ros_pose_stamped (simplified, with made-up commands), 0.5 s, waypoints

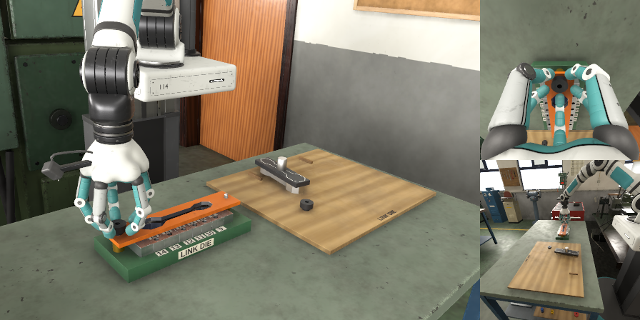R 548 -388 79, 0 0 -100, -59 81 0, 39, tips 0 -28 146, 26 -9 146, 16 22 147, -16 22 146, -26 -9 146. Base. Camera 1150 -684 457, -68 64 -36, 67 74 6
pose: {position: {x: 0.5479, y: -0.3884, z: 0.0793}, orientation: {x: 0.308, y: -0.951, z: 0.000, w: 0.000}}
gripper: {position: 0.0394}
thumb: {thumb_x: 0.0000, thumb_y: -0.0279, thumb_z: 0.1461}
index: {index_x: 0.0260, index_y: -0.0086, index_z: 0.1462}
middle: {middle_x: 0.0162, middle_y: 0.0224, middle_z: 0.1467}
ring: {ring_x: -0.0164, ring_y: 0.0222, ring_z: 0.1462}
little: {little_x: -0.0264, little_y: -0.0087, little_z: 0.1461}
base: {forward: 0.0000, left: 0.0000, turn_left: 0.000}

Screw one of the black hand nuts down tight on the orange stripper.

pose: {position: {x: 0.5485, y: -0.3880, z: 0.0788}, orientation: {x: 0.335, y: -0.942, z: -0.001, w: 0.001}}
gripper: {position: 0.0376}
thumb: {thumb_x: 0.0000, thumb_y: -0.0272, thumb_z: 0.1461}
index: {index_x: 0.0256, index_y: -0.0083, index_z: 0.1463}
middle: {middle_x: 0.0152, middle_y: 0.0204, middle_z: 0.1467}
ring: {ring_x: -0.0154, ring_y: 0.0212, ring_z: 0.1462}
little: {little_x: -0.0254, little_y: -0.0077, little_z: 0.1461}
base: {forward: -0.0002, left: 0.0001, turn_left: 0.000}
